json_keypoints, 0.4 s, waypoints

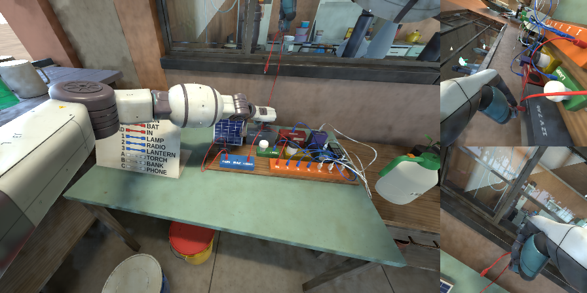R 946 -111 523, 30 -1 -95, 95 1 30, 0, tips 24 48 134, 28 64 136, 9 56 80. L 936 -109 145, 66 -7 -75, -17 96 -24, 0, tips 19 -48 152, 24 -69 155, 9 -56 78. Base. Camera 228 11 585, 75 10 -66, 14 -99 0
{"right": {"points": [910.2, -110.2, 637.5, 936.7, -110.9, 520.0, 955.8, -110.8, 526.0], "thumb": [23.5, 48.0, 134.2], "index": [27.8, 64.3, 135.6], "middle": [8.8, 55.7, 79.6]}, "left": {"points": [856.5, -101.2, 234.2, 934.3, -99.7, 142.3, 937.7, -118.8, 147.0], "thumb": [19.0, -48.4, 152.2], "index": [24.5, -68.9, 155.0], "middle": [8.7, -56.2, 78.4]}, "base": [0.0, 0.0, 0.000]}

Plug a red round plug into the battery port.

{"right": {"points": [911.7, -109.9, 637.1, 938.1, -110.6, 519.6, 957.1, -110.5, 525.6], "thumb": [24.4, 53.3, 131.4], "index": [28.7, 59.9, 133.0], "middle": [8.8, 55.7, 79.5]}, "left": {"points": [858.3, -101.5, 227.4, 935.7, -98.0, 135.2, 939.1, -117.2, 139.5], "thumb": [22.6, -56.9, 149.6], "index": [26.7, -56.2, 150.5], "middle": [8.7, -56.2, 78.3]}, "base": [0.0, 0.1, 0.000]}
